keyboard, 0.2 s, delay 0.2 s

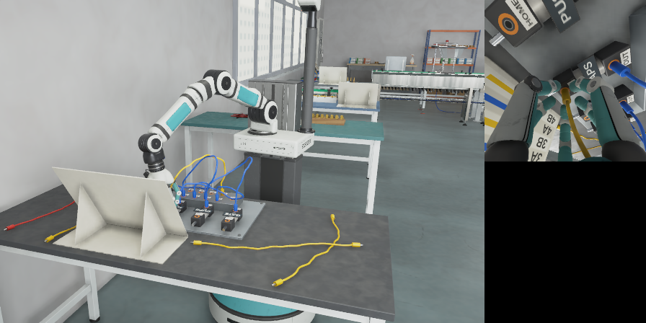R -280 610 1432, 20 98 -2, 96 -20 -22, 35, tips 0 -26 147, 24 -8 146, 15 20 146, -15 20 147, -24 -8 146. Base. Camera 1499, 0 29 96, 100 -1 0

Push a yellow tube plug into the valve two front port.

> a1 r11 k1 q7 j3 x1 index -1 0 0 middle -1 -2 0
